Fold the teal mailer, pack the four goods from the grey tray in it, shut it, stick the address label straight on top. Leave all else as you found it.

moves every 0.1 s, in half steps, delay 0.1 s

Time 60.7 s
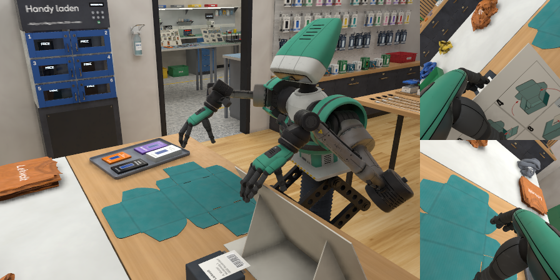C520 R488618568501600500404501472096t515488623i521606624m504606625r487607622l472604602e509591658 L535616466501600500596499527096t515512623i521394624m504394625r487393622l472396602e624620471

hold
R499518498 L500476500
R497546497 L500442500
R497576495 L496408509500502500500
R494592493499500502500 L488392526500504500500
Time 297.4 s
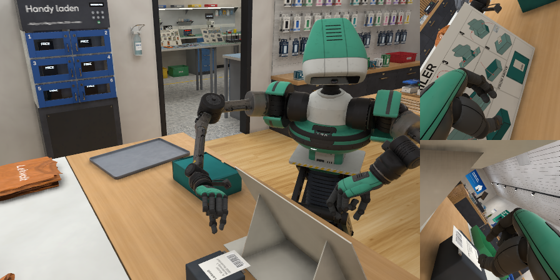C520 R503643462500564423543430442013t515527625i516566625m506544574r490540566l478539559e500596588 L589628454498600500596502473030t515476624i524431625m506431625r490460566l479461559e678606488

R516546506470512489500i499500500
R519544501470512487500
R519536493474510488500
R515526488481508490500
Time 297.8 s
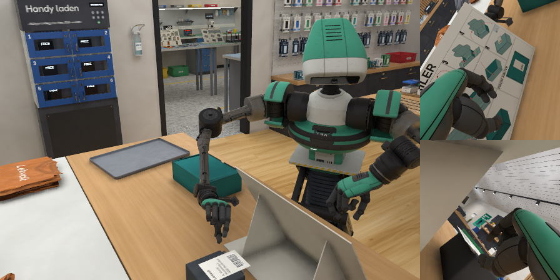C520 R506651463497548412532417454013t515527625i515566625m506544574r490540566l478539559e502611589 L589628454498600500596502473030t515476624i524431625m506431625r490460566l479461559e678606488

R510512491489504497500
R503506497496502499500
hold
hold
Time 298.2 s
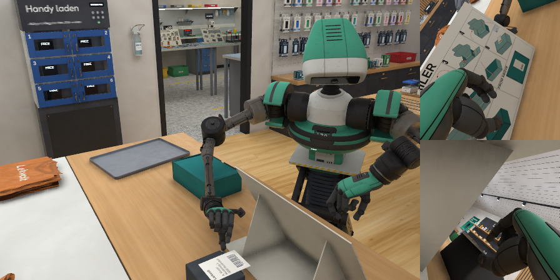C520 R508653461496542409529414459013t515527625i515566625m506544574r490540566l478539559e503614587 L589628454498600500596502473030t515476624i524431625m506431625r490460566l479461559e678606488

hold
R508504483
R514508467500502500500t499501500i500499500
R521506461e521506461
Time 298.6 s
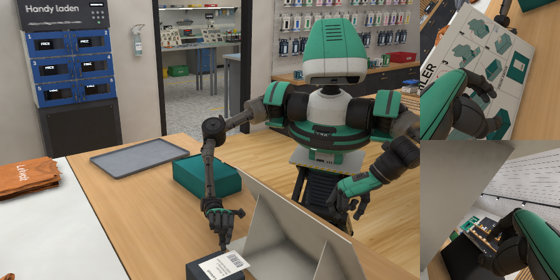C520 R509654459496542409529413459013t515527625i515566625m506544574r490540566l478539559e504614586 L589628454498600500596502473030t515476624i524431625m506431625r490460566l479461559e678606488

R518502466t500503500i500497500
R516498473t500503499
R513500480t501508498i501493498m500500498r500500499l501500499
Rt500501500i500498500m500500501r499500500l501500500
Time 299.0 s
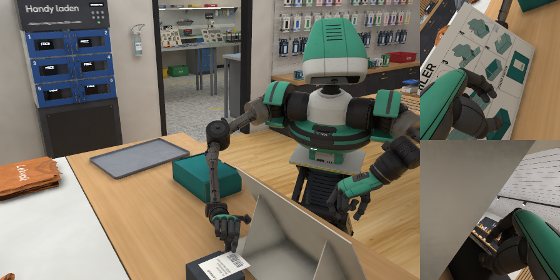C520 R512655453496542409528413459008t515530624i515564625m506544574r490540566l478539559e508616579 L589628454498600500596502473030t515476624i524431625m506431625r490460566l479461559e678606488

R503498495t500504499i500495499m500500499r500500499l500500499
Rt500508498i501491498m500500497r500500497l500500497
Rt500502501i500498501m500500501r500500501l500500501
Ri500500502m500500502
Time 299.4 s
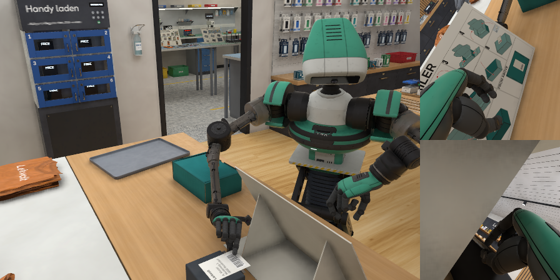C520 R513655451495542409528413459000t515538622i516555624m506544572r490540564l479539557e508616578 L589628454498600500596502473030t515476624i524431625m506431625r490460566l479461559e678606488

Rt500499502i500500502r500500502
Rt500504500i501495500
Rt500506500i501493499
Rt500505500
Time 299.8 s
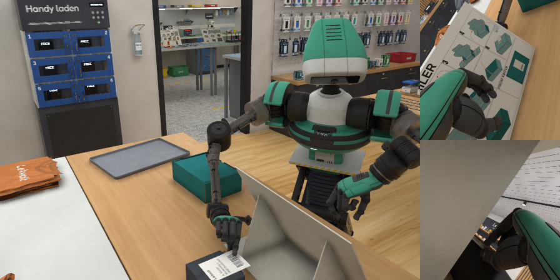C520 R513654451495542409528413459000t515538624i517555626m506543574r490540566l479539560e508616578 L589628454498600500596502473030t515476624i524431625m506431625r490460566l479461559e678606488

Ri500498500
Rt500505498i501493498m500500499r500500499l500500499
Rt501510496i502487495m500500497r500500497l500500497
Rt502513494i503484493l501500497
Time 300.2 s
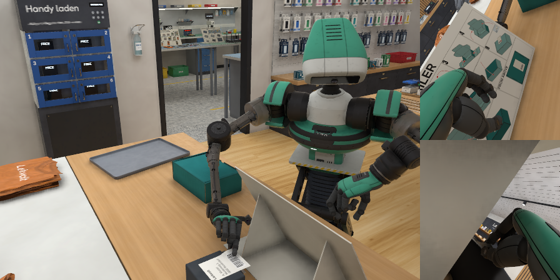C520 R513654451495542409528413459000t515540625i516553626m506544574r490540566l478539559e508616578 L589628454498600500596502473030t515476624i524431625m506431625r490460566l479461559e678606488

Rm500500497r500500497
Rt501512495m500500497r500500497l501501498
Rm500500497l501500498
Rt500510496m500500497r500500497l500500498
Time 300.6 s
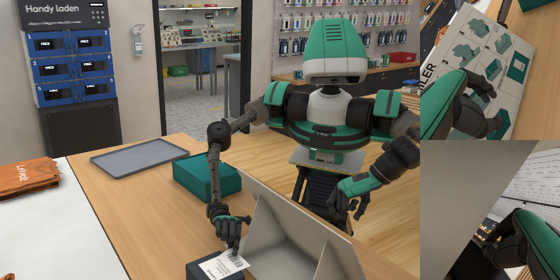C520 R512654451495542409528413459000t516542623i519553626m506544569r490540562l479540556e509616578 L589628454498600500596502473030t515476624i524431625m506431625r490460566l479461559e678606488

Rm500500497r500500497l500500498
Rt501510496m500500497l500500498
R501500504m500500497r500501498l500501498
R501496504498500499500
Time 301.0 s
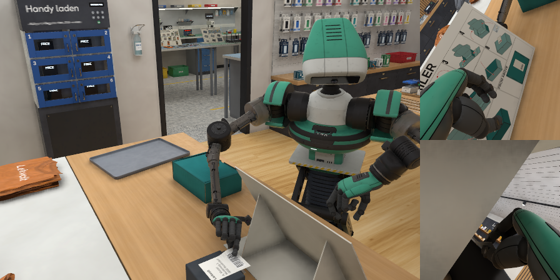C520 R512654451495542409528413459000t516542623i519552626m506544566r490540559l479540553e509616578 L589628454498600500596502473030t515476624i524431625m506431625r490460566l479461559e678606488

R499488502495498497500m500501498r500501498l500501498
R494478500491498496500
R489464499486500493500
R482448496479500491500t499514495i500489496r499502499l500501500
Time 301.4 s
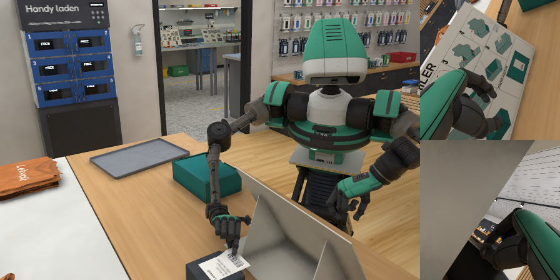C520 R512653451497539408527411462000t519537625i519548624m506545563r490541557l478541551e509616578 L589628454498600500596502473030t515476624i524431625m506431625r490460566l479461559e678606488

R480434493474500488500t497518494i499494497
R480428495474500486500i500493497
R483440498476500486500t499515495i502489495
R484442502476500486500t500513495e504498491
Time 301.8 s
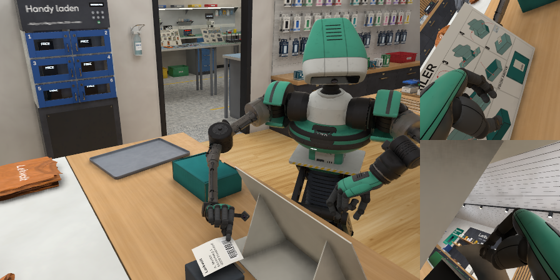C520 R508639450499523403519404477000t517538625i517548624m506545563r490543556l478542551e510617576 L589628454498600500596502473030t515476624i524431625m506431625r490460566l479461559e678606488

R486450510478500487500
R489460515483500492500
R492472517488500495500
hold
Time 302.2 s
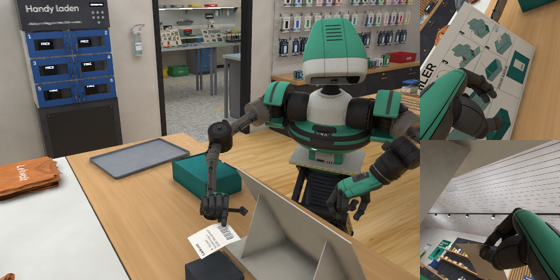C520 R505629452501509400511401491000t517537625i517547624m506545563r490543556l478542551e509616577 L589628454498600500596502473030t515476624i524431625m506431625r490460566l479461559e678606488

hold
hold
R502500499
hold
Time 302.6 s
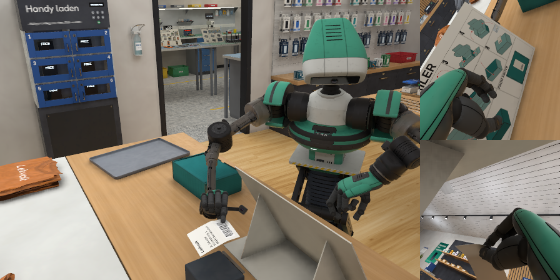C520 R505629452501508400511401492000t517537625i517547624m506545563r490543556l478542551e509616577 L589628454498600500596502473030t515476624i524431625m506431625r490460566l479461559e678606488

R495494514501500498500
R484488535503502495500
R471480561508502490500
R464472584512502482500i502488494
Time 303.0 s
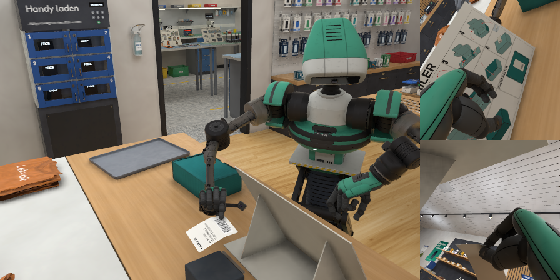C520 R504627456500510400508401491000t517537625i517547624m506545563r490543556l478542551e507616580 L589628454498600500596502473030t515476624i524431625m506431625r490460566l479461559e678606488

R465466594516504475500e451460612
R471466594517504471500
R481472579517504471500
R488478559516502473500t501514495
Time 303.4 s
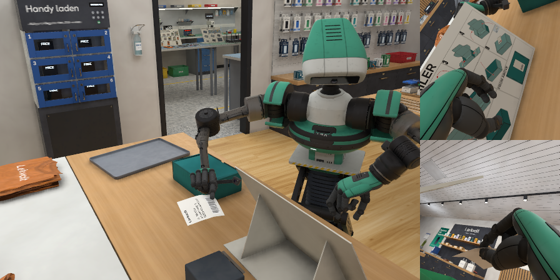C520 R496621476500522402488403478000t516538624i523546623m506545563r490543556l478542551e497608606 L589628454498600500596502473030t515476624i524431625m506431625r490460566l479461559e678606488

R496488534512502482500
Rt505513496i497489494
R501498502
hold
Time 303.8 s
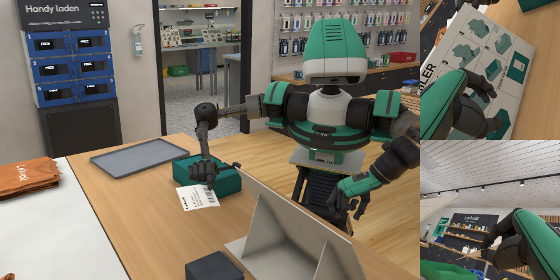C520 R496620481501527404480406473000t514538624i520546623m506545563r490543556l478542551e496606612 L589628454498600500596502473030t515476624i524431625m506431625r490460566l479461559e678606488

Rt508514495i500490495
hold
B497497494
B490490484
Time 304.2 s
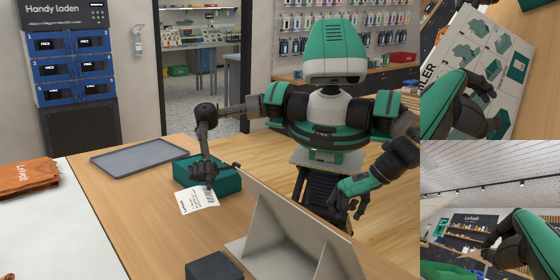C520 R496620481501527404480406473000t515538624i520547624m506545563r490543556l478542551e496606613 L588628454498600500596502473030t515476624i524431625m506431625r490460566l479461559e677606489

B482483471
R497498511498500499500 B474476461
B468471451
B463467443
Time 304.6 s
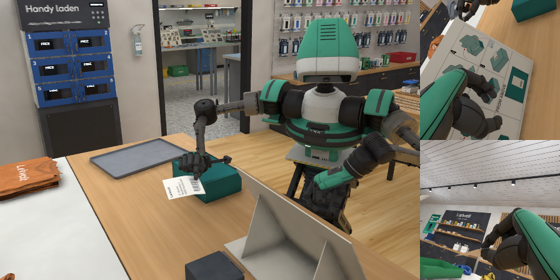C520 R484620502493527404478406475000t515538624i520547624m506545563r490543556l478542551e495606630 L574628468498600501594502465030t515476624i524431625m506431625r490460566l479461559e668606493

B460465437
B458464435
B458463435
B460464437
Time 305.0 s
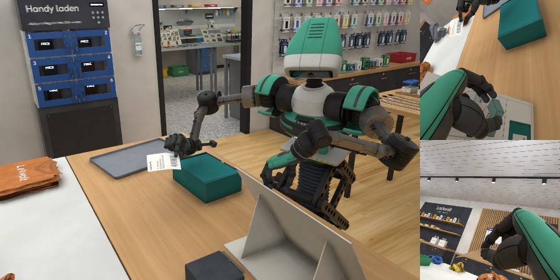C520 R466620549476527407474406480000t515538624i520547624m506545563r490543556l478542551e499606671 L548628500499600501586502449030t515476624i524431625m506431625r490460566l479461559e646606508

B463467442
B468471450
B474476459
B481482470
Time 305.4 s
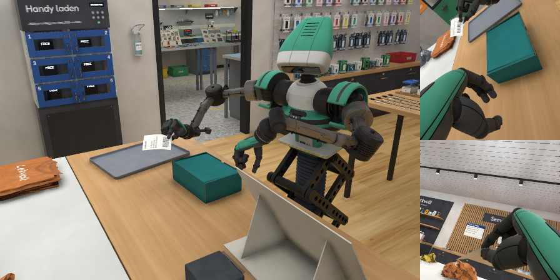C520 R456620597461526412471406485000t515538624i520547624m506545563r490543556l478542551e510606716 L529628534499600501576501435030t515476624i524431625m506431625r490460566l479461559e624606528

B489490482
hold
hold
hold
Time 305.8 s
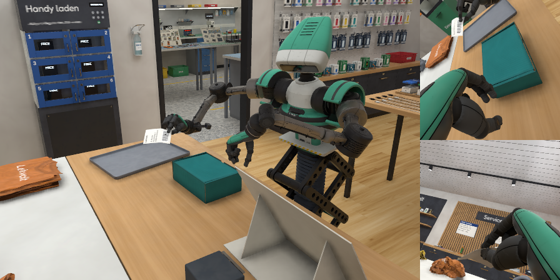C520 R455620605458526413470406486000t515538624i520547624m506545563r490543556l478542551e513606723 L526628540499600501574502433030t515476624i524431625m506431625r490460566l479461559e621606532

hold
hold
hold
hold
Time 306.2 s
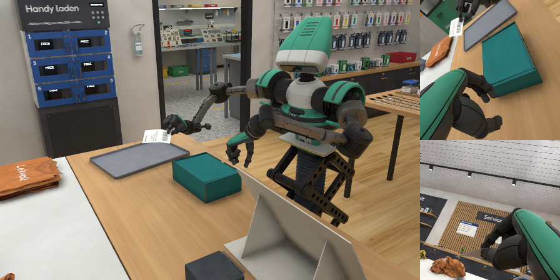C520 R455620605458526413470406486000t515538624i520547624m506545563r490543556l478542551e513606723 L526628540498600501574502433030t515476624i524431625m506431625r490460566l479461559e621606532

hold
R516502498498494494500t507513496i499491496 L487502512t500499500
R536506495499486488500t506512496i499492496 L472504526t500494499i500502500m500501500r500500499
R554510494497478482500t506511496i500493497 L459506540t500497500r500500501
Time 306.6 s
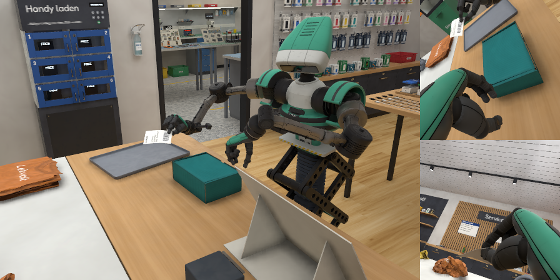C520 R458621604463527411467407485000t514538624i517547624m506545563r490543556l478542551e514606724 L524628542499600501574502433028t515474624i524431625m506431625r490460566l479461559e619606532

R564512492497472480500t506511497i501495498 L453508543t500498500i500501500r500500501
R569514488496470478500 L450508544t500495499i499502499m500503499r500500499l500500499
R569516488496468478500t506510497 L449508542t500501500i499500500m500499500r500500499l501500500
R569518488496468476500 L450508544t500497499i500502500m500501500
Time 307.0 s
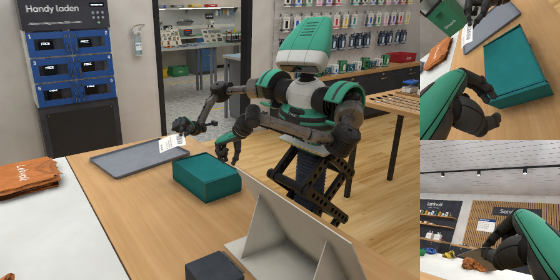C520 R470623602482529406459411480000t514538625i517548624m506545563r490543556l478542551e515606726 L515630550499600501574502433022t515470624i523434625m506433624r490460566l478461559e612606535

R569520488496470476500 L450508544t500494499i500503500m500502500r500500497l500500497
R568524484498470476500 L450508546l500500497
R564526483498470478500t505509497i500495498 L451508544t500504501i500499500m500501500r500500501l500500501
R550522487497476482500 L462506535m500500501r500500502l500500502
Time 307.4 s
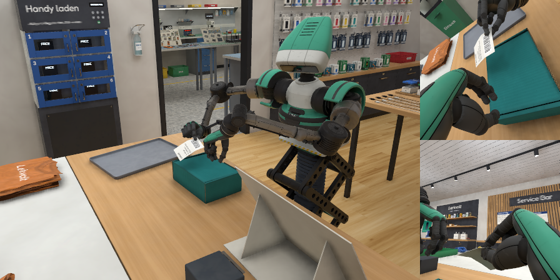C520 R485627599506527404449418473000t514538624i517548624m506545563r490543556l478542551e515606726 L505632559499600501574501433015t515465623i523436625m506434624r490460563l479461557e603606540

R533516493497484488500e496500491 L473502524m500499501r500500502
R517506495498492494500e497496495 L487502512r500500501l500500501
Re497494495 L497500503
R502500499 Lt500501500
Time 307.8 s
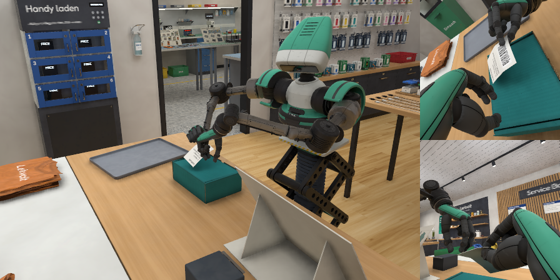C520 R491630598518525405446421469000t514538624i517548624m506545563r490543556l478542551e514607724 L500633563499600501574502433023t515472624i523434625m506434625r490460566l479461559e598605543

hold
hold
hold
hold
